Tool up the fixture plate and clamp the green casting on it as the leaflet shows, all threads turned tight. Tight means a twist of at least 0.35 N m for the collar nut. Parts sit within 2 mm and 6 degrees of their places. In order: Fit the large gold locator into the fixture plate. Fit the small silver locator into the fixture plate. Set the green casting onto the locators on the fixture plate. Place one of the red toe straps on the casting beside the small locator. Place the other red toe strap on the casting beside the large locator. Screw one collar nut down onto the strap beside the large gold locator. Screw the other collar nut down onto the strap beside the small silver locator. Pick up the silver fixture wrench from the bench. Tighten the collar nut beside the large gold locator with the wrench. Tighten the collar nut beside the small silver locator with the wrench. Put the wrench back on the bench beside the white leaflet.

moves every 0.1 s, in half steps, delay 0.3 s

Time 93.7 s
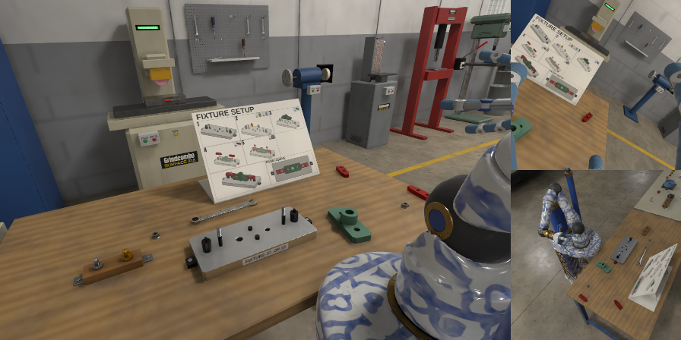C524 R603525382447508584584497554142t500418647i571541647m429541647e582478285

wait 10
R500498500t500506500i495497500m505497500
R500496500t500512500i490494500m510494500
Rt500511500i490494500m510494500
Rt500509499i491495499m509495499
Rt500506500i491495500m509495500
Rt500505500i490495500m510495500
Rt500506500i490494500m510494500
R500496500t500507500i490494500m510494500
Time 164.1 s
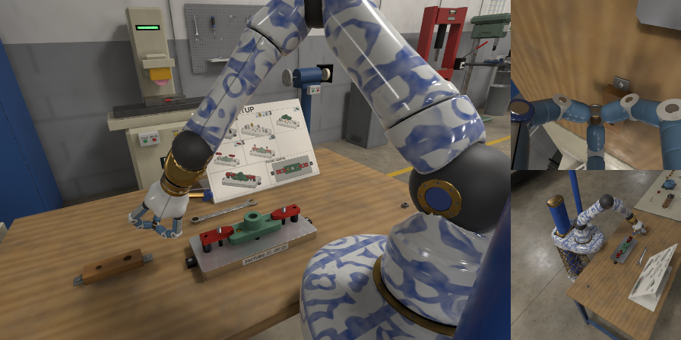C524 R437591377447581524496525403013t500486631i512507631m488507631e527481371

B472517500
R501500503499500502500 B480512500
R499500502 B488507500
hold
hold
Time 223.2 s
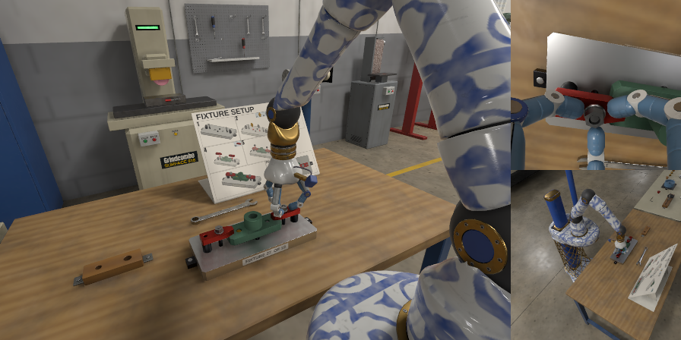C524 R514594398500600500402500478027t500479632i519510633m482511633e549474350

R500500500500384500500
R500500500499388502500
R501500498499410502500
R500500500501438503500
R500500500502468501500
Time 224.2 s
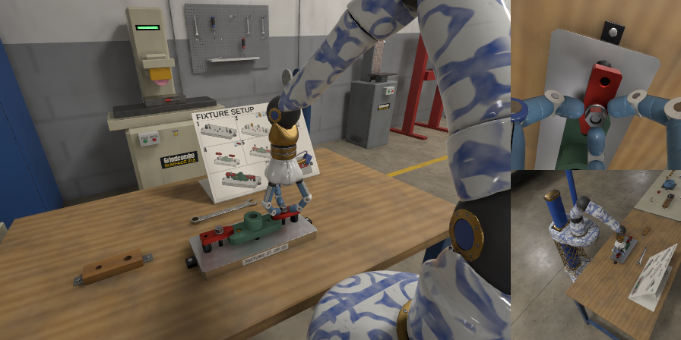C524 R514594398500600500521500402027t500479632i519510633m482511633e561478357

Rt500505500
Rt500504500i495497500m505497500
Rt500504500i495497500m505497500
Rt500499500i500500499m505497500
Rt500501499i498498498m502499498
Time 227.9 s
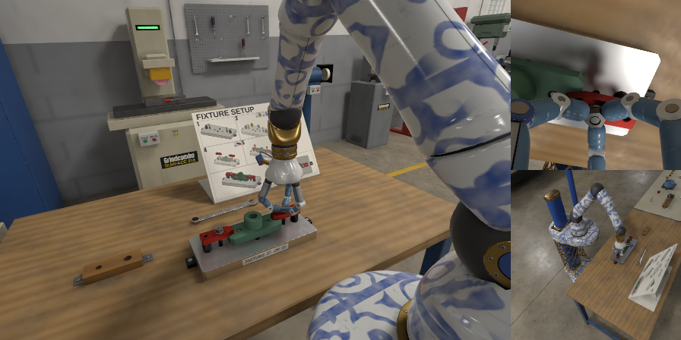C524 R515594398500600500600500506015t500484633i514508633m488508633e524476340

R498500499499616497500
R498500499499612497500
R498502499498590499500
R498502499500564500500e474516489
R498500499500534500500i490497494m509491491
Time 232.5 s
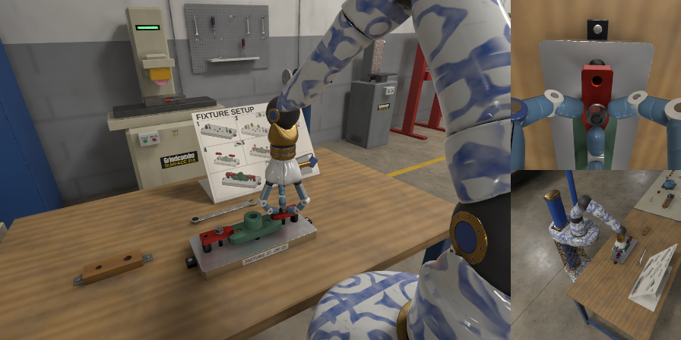C524 R514595398500600499503499400027t500478633i518511632m482511633e559478356

hold
Rt500503500i498498500m502498500
Rt500505500i496497500m504497500
Rt500505500
Rt500504500i496498500m505498500
Rt500504500i496498500m505498500
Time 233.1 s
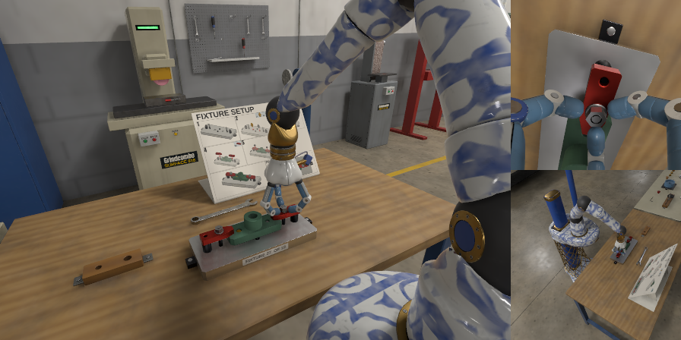C524 R514595398500600499517499402027t500478633i518511632m482511633e560479357

Rt500504500i499500500m505498500
Rt500499500m504497500
Rt500502498i496497497m503498497
Rt500506495i490494493m508495493
Rt500508494i488493492m510494491
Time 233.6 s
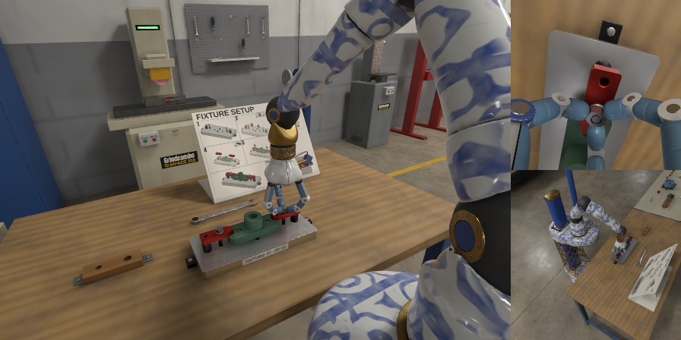C524 R514595398500600499517499401016t500484633i514509633m487508633e560478357

R500500500500504500500t500508495
R500500500500526500500
R500498500502554501500
R502498501502584501500m511494491
R502498501500606500500t500510494i487492491m512493490
R502500501501614498500t500511493i485491489m514492488
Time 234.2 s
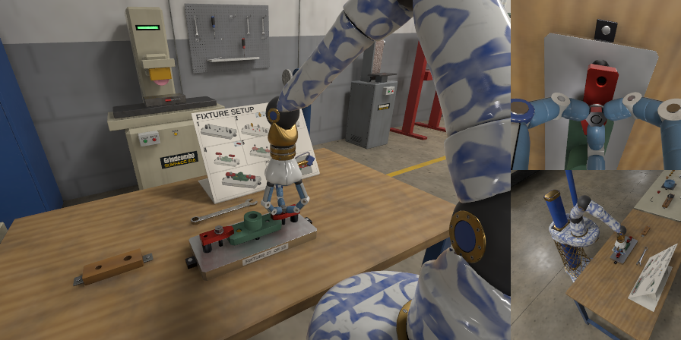C524 R514595398500600499504499400016t500484633i515509633m488507633e559478356

R501500498501616498500
R501498498501618498500
R501498498498618499500
R501498498498616499500
R501500498501616498500
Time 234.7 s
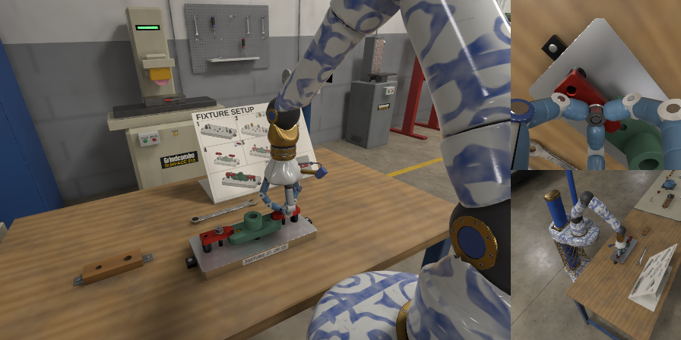C524 R514595398500600501420500440015t500484633i514509633m488507633e552475352

R501500498501616498500
R501498498501616498500
R501498498499616497500
R499500497499618497500
R499500497501618498500
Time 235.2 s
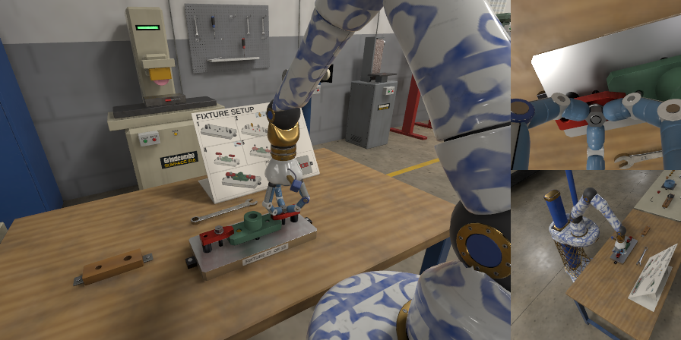C524 R514595398500600500409500541015t500484633i514509633m488507633e544474348

R499500497501616498500
R499500497501616498500
R499500497501616498500m515492487
R498500499499618497500
R498500499498616499500
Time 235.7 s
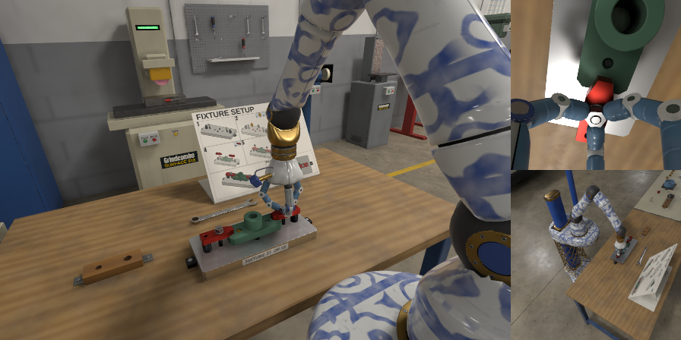C524 R515595398500600500493500600015t500484633i514509633m488507633e536474345

R498500499499616497500
R498500499499618497500i486490490
R498500499499616497500
R498500499501616498500
R498500499499616497500
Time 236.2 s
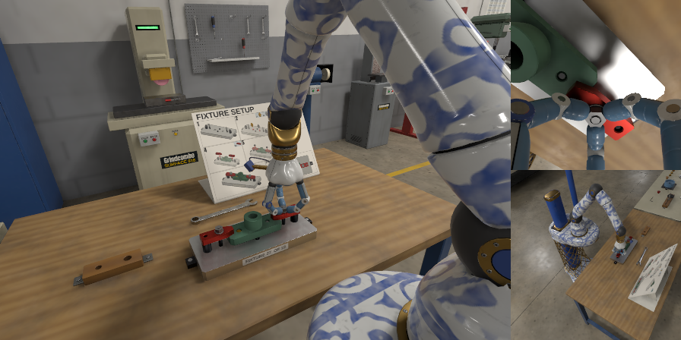C524 R515595398500600499584500555015t500484633i514509633m488507633e528475342

R497500501499618497500
R497500501499618497500
R499500502499618497500
R499500502499618497500
R500500500499612497500
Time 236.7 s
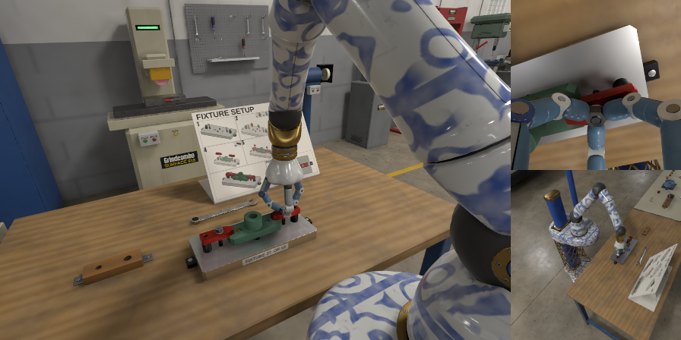C524 R514595398499600500593500463015t500484633i514509633m488507634e520477338

R500500500498590499500m515490486e467518486
R500500500500562500500
R500500500500534500500
hold
hold
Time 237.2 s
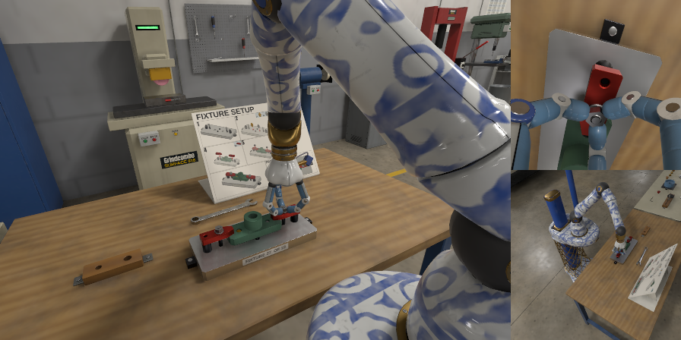C524 R514595398499600500519500402015t500484633i515507633m488508634e511482334

hold
Rt500505496i492496495m508494493
Rt500501500i499500500m501500500
Rt500499500i501500500m499501500
Rt500498500i502501500m498501500
Rt500497500i503501500m497502500
Rt500497500i503502500m497502500
Rt500492500i507505500m491504500
Rt500490501i508506500m489505500
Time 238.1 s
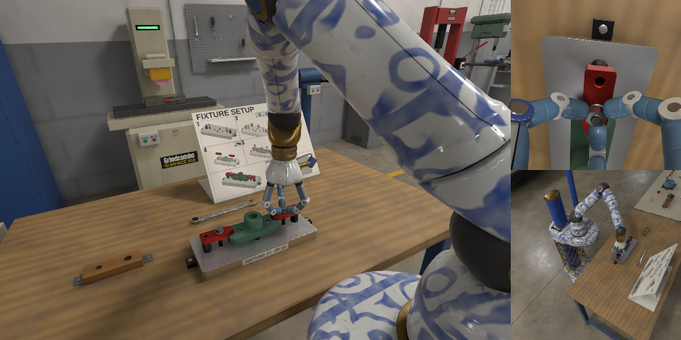C524 R514595398499600500504500400017t500483633i516507633m488509634e509483333

Rt500491501i506505500
Rt500495500m495502500
Rt500499499m498500499
hold
hold
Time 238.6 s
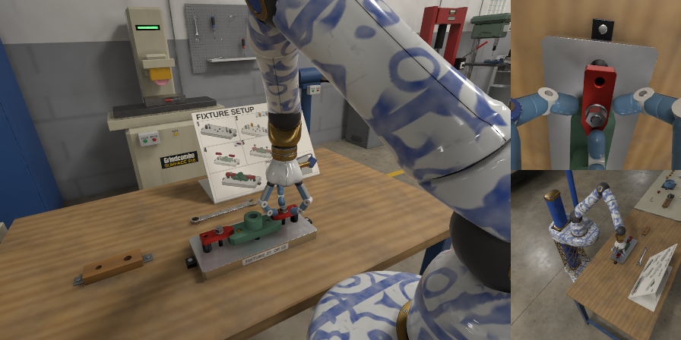C524 R514595398499600500504500400040t500472634i524514633m477514633e509483333

hold
R502498501
hold
R500488500
R500472500e490498483
R494462504500490500500e489498480
R485466509500474500500
R476476516504452502500
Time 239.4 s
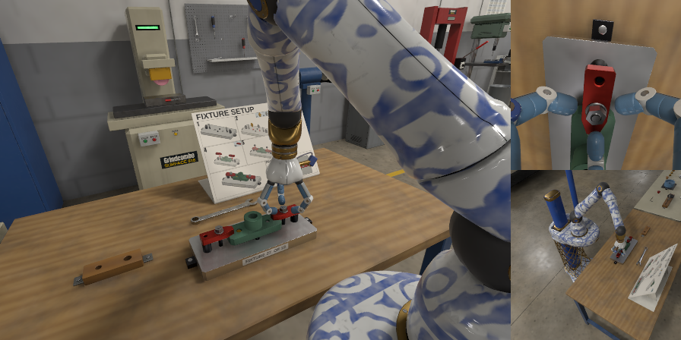C524 R514594398499600500504500400041t500472633i525514633m476514632e510482333

R464486524508430501500
R454494527512416503500
R452502528516410504500
R454504528518408503500e524490516
R451506529517408501500e520496519
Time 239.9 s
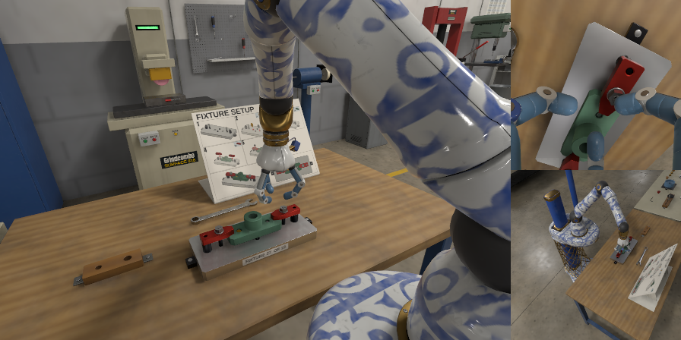C524 R508586402498600503544504410041t500472633i525514633m476514632e510481331

R451510529514410497500
R451512529510410496500
R450512531506410492500
R450514531500410489500
R450518531494410489500
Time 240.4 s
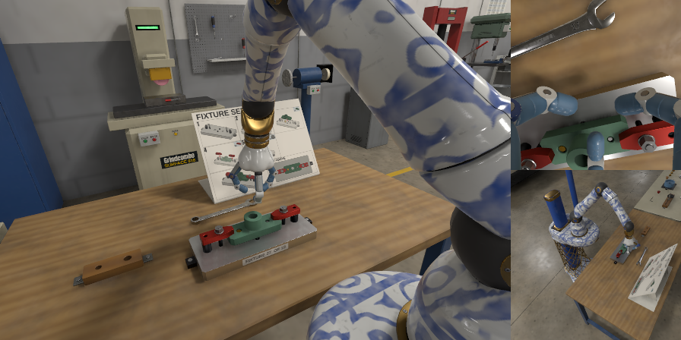C524 R495588410493599512596510473041t500472633i525514633m476514632e514480336

R452522532492410488500
R453526530491412490500
R455528529493416495500
R464530524494432498500
R476530516498454499500
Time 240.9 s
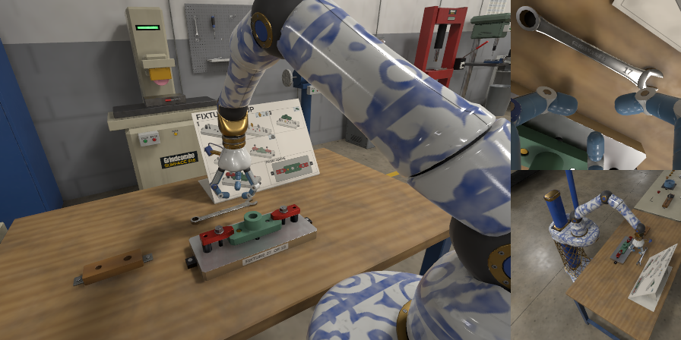C524 R482593417498600504585500553041t500472633i525514633m476514632e512491347

R486524507500474500500
hold
R500500500501498503500
R500498500
hold
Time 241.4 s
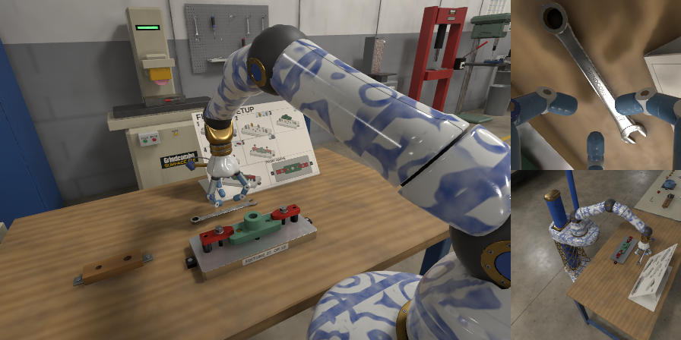C524 R474600422501600500553500585041t500472633i525514633m476514632e510504356

R499508502500500500500
R501524503
R502536505
R502538505500498500500
R501532503
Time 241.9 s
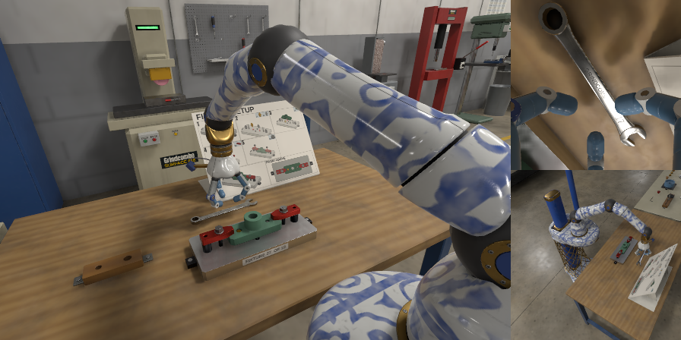C524 R474601422500600500552500585041t500472633i525514633m476514632e510504357

R502526501
R502516501
R500508500
R500502500
hold
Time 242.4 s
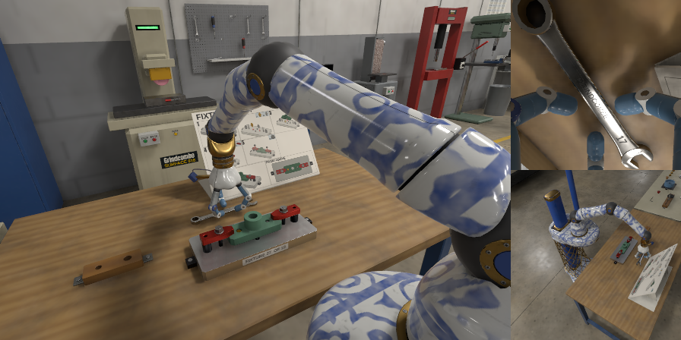C524 R475609423500600500551500586041t500472633i525514633m476514632e509509359

hold
Rt500506500i495497500m504498500
R500500500
Rm504498500
Rt500503500i495497500m504498500
Rt500502500i495497500m504498500
Rt500503500i495497500m504498500
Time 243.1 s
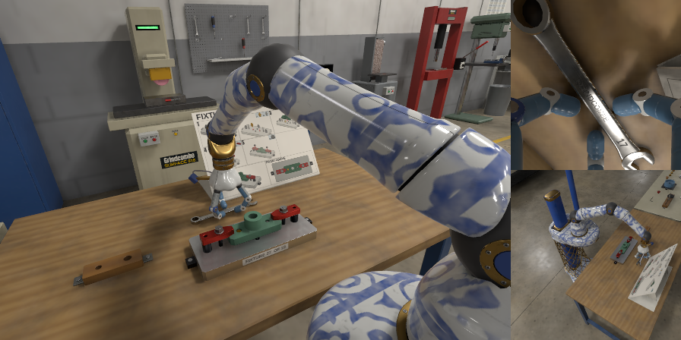C524 R475610423500600500551500586034t500476633i522513633m478513632e509510359

Rt500503500i499500499m504498500
Rt500499500m504497500
Rt500501498i496498497m502499498
Rt500501498i494496497m503499497
R500502500i495497498m502500498
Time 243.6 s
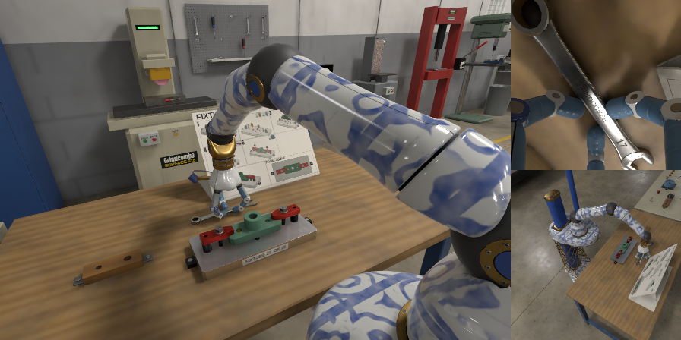C524 R475610423500600500551500586025t500479633i517510634m482510633e509510359

Rt500502499i495497498m503500499
hold
R502504501t500503499i494496498
Rm504499498
hold
hold
hold
hold
hold
hold
Rt500503498i493497497m503501499
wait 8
Rt500505497i491495495m505500498
Rm506500498
R500502500
hold
R500500500t500505497
R500496500
R500490500i490494495
R502484501
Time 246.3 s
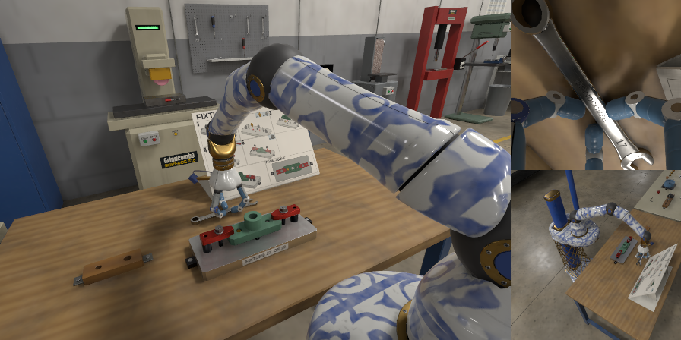C524 R475610423500600500551500586022t500480632i517510632m484507632e509510359

R503480499
R501478498t500501499i492495494m503503499
R498476499t500501500i492494494
R500476500i491494493m504502499
R502484501t500502500i490493492
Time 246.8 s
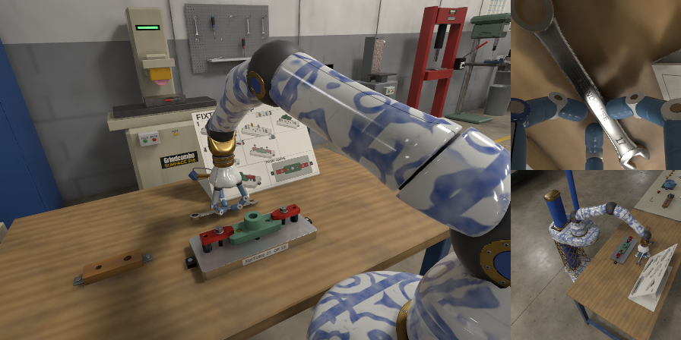C524 R475608423500600500551500586020t500482631i517510634m485507632e509508359

Rt500503499i489493491m505502498
Ri489493492
hold
R499496497
R492482484
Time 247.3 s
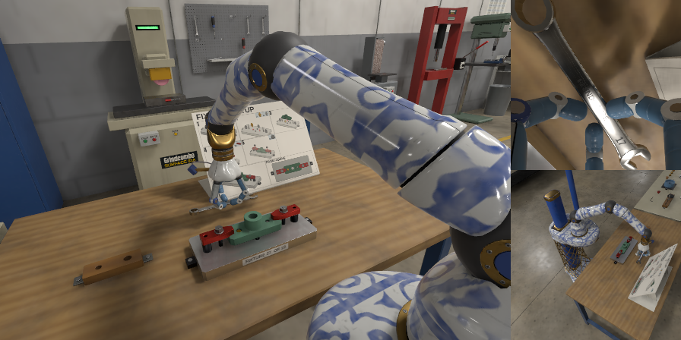C524 R475604423500600500551500586020t500482631i517510634m485507632e510506358

R484466465502502501500
R475458440504504500500
R468458422504504500500
R462462409504504500500t500502499i489492491m505503498
R461468406505504498500
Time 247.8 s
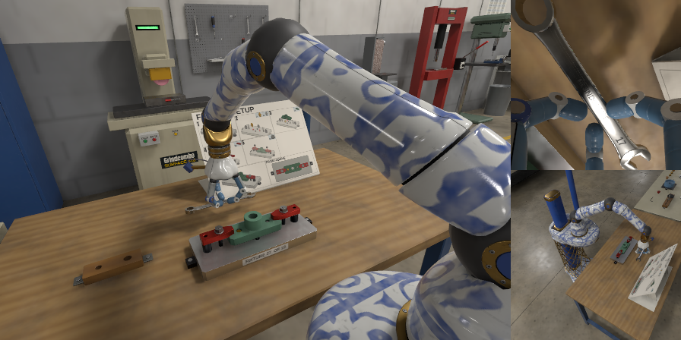C524 R473599418500600501552499585020t500482631i517510634m485507632e509502355

R461472406505504498500
R459476405504504500500
R459478405504504500500
R461482406503504497500
R460488403504504500500
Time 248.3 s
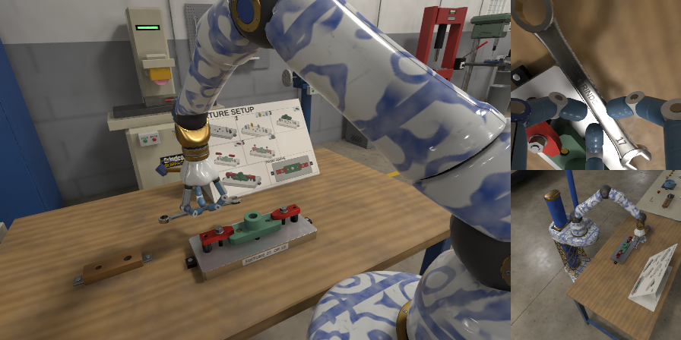C524 R463591394500600506555495583020t500482631i517510634m485507632e506488337

R459494405504504500500
R465502416504504500500
R473514435
R485524463
R495530487
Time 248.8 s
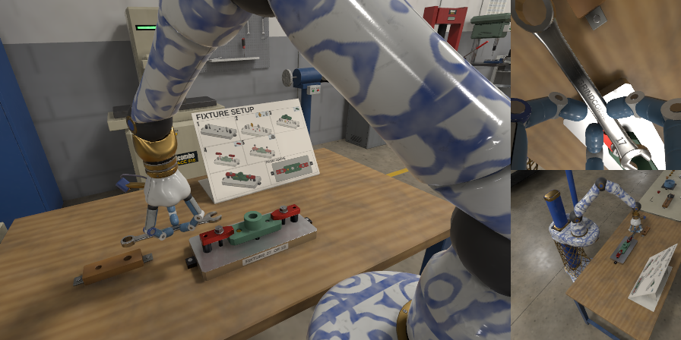C524 R452587369500599511559491581020t500482631i517510634m485507632e504481319

R499520497500500500500
Rt500501500i489493491
hold
hold
R508500508
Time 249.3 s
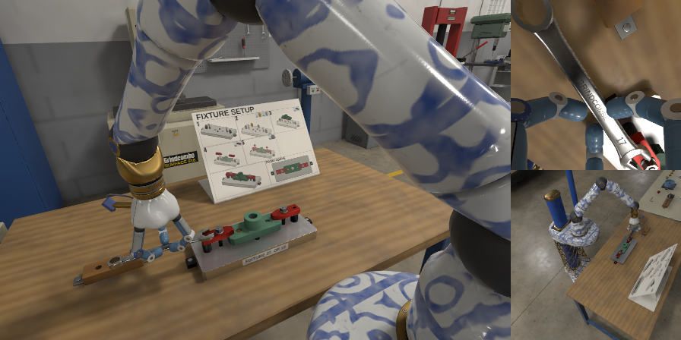C524 R449593362500599512559490580020t500482631i517510634m485507632e501483314

R516500513497498501500
R520500515
R518498514
R515498511
R514498512
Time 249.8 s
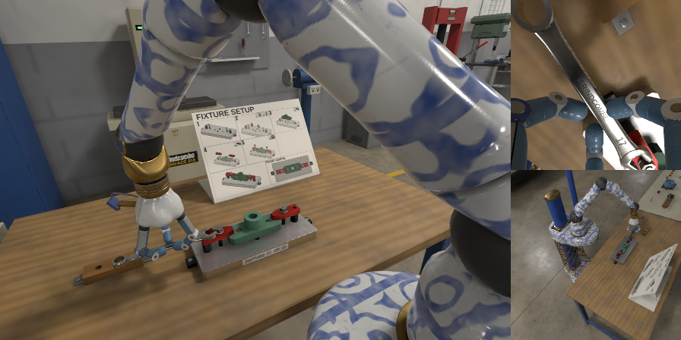C524 R451593364499599511559492581020t500482632i517510634m485507632e502482316

R514498512
R513498510
R510500506
hold
hold
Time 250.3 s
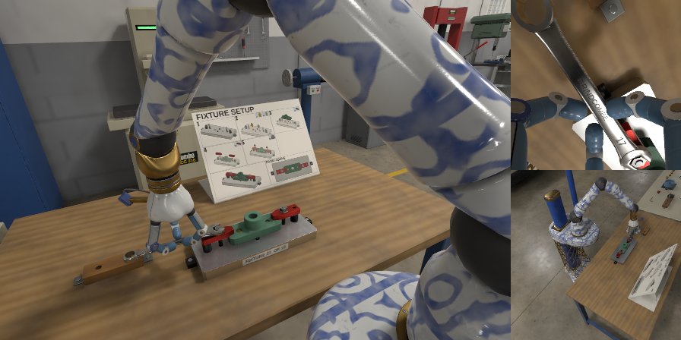C524 R455593367499599511558492581020t500482632i517510634m485507632e504481318

hold
R500498504500504500500
R500498506500508500500
R499500508501510498500
R498500510501512498500
R495498517500522500500
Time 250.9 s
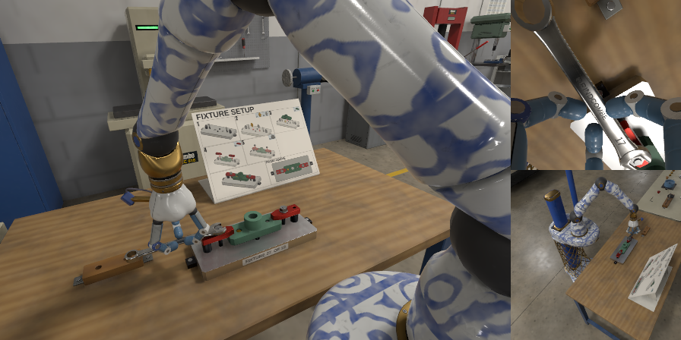C524 R455593368499599511559492580020t500481632i517509633m485506631e504481318

R494498526502532501500
R491500531502538501500
R493500532500542500500
R495498533500542500500
R497498533501542498500
